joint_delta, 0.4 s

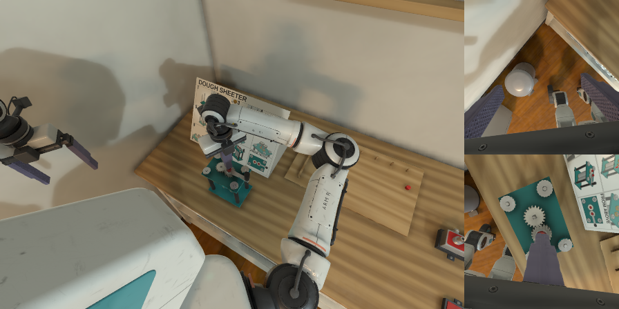R joints 97 47 -79 103 -81 104 47, 446 -222 222, 0 0 -100, 18 -98 0, 0. L joints 131 31 -115 72 123 -99 37, 510 222 348, 0 0 -100, 0 -100 0, 128. Torso joints 387. Base. Camera 44 -180 890, 54 -8 -84, -30 -95 -10

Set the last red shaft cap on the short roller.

R508497505494507510499501 L500501500502500501500500 B500500500
